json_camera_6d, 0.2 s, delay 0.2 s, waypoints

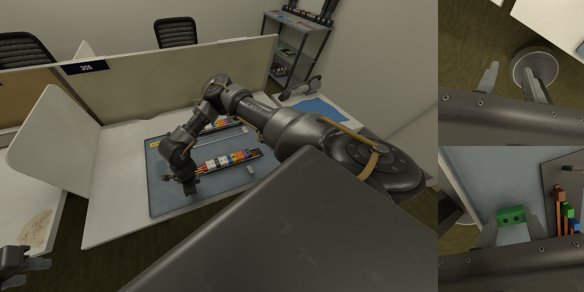R -124 200 676, 0 60 80, -28 -77 58, 44. L -465 314 364, 0 60 80, 81 -47 36, 42. Base. Head -36 53. Camera 687, 0 -60 -80
{"right": {"position": [-0.124, 0.200, 0.676], "rotation": [-0.961, 0.221, -0.166, -0.276, -0.767, 0.580], "gripper": 0.044}, "left": {"position": [-0.465, 0.314, 0.364], "rotation": [-0.591, -0.643, 0.487, 0.807, -0.472, 0.356], "gripper": 0.042}, "base": [0.000, 0.000, 0.000], "head": [-0.631, 0.922]}

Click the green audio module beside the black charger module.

{"right": {"position": [-0.124, 0.200, 0.676], "rotation": [-0.960, 0.223, -0.171, -0.281, -0.766, 0.578], "gripper": 0.034}, "left": {"position": [-0.465, 0.314, 0.364], "rotation": [-0.590, -0.643, 0.488, 0.807, -0.470, 0.357], "gripper": 0.042}, "base": [0.000, 0.000, -0.001], "head": [-0.630, 0.922]}
